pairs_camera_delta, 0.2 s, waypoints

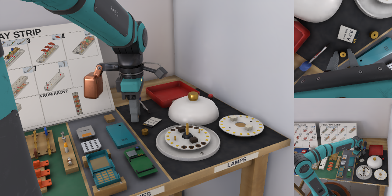R -33 49 790, 6 92 39, -10 40 -91, 28. Camera 369, -7 -92 -39

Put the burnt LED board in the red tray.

position x=+0 y=-12 z=-5
